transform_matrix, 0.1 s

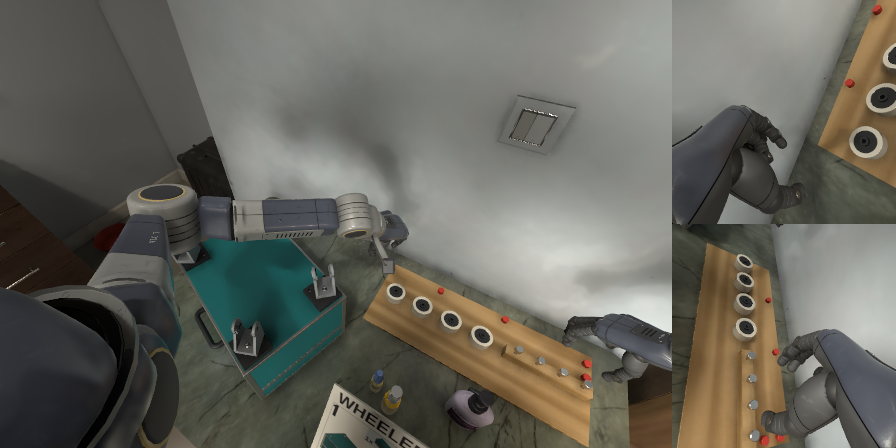R 458 -347 163, 0 -1 -100, 66 75 0, 57, tips 15 11 125, 23 82 126, 6 83 125, -10 40 66, -21 39 60. L 575 79 157, 18 16 -97, -73 68 -2, 30, tips 15 -15 124, 15 -77 125, 7 -43 74, -10 -40 66, -21 -39 59. Base. Camera 108 28 740, 63 24 -74, 36 -93 0
right matrix: -0.753 0.658 0.004 0.458 0.658 0.753 -0.009 -0.347 -0.009 -0.004 -1.000 0.163; gripper: 0.057; thumb: 0.015 0.011 0.125; index: 0.023 0.082 0.126; middle: 0.006 0.083 0.125; ring: -0.010 0.040 0.066; little: -0.021 0.039 0.060
left matrix: -0.655 -0.733 0.180 0.575 -0.716 0.679 0.160 0.079 -0.239 -0.025 -0.971 0.157; gripper: 0.030; thumb: 0.015 -0.015 0.124; index: 0.015 -0.077 0.125; middle: 0.007 -0.043 0.074; ring: -0.010 -0.040 0.066; little: -0.021 -0.039 0.059
base: 0.000 0.000 0.000

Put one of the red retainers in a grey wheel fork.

right matrix: -0.753 0.658 0.004 0.458 0.658 0.753 -0.009 -0.347 -0.008 -0.004 -1.000 0.163; thumb: 0.015 0.010 0.125; index: 0.023 0.083 0.126; ring: -0.010 0.040 0.065
left matrix: -0.605 -0.785 0.136 0.586 -0.773 0.619 0.136 0.024 -0.191 -0.023 -0.981 0.133; thumb: 0.015 -0.016 0.124; index: 0.015 -0.078 0.125; middle: 0.007 -0.043 0.075; ring: -0.010 -0.040 0.067; little: -0.021 -0.039 0.060
